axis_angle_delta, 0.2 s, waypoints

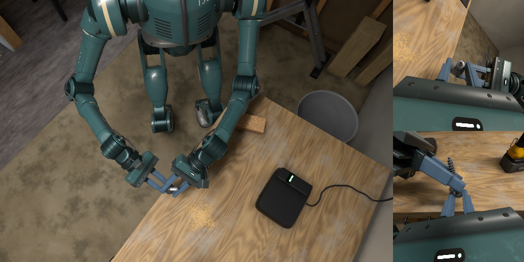R 564 -141 85, 60 62 -51, 77 -62 16, 18. L 582 -120 105, 38 -72 -58, -53 -68 50, 32. Camera 739 -71 954, -38 7 -92, 17 99 1

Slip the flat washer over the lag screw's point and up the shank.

right position: 0.0 -0.1 0.0; rotation: -0.86 0.12 -0.50 0.1; gripper: 0.0
left position: 0.0 0.0 0.0; rotation: -0.89 -0.17 -0.43 0.1; gripper: 5.0
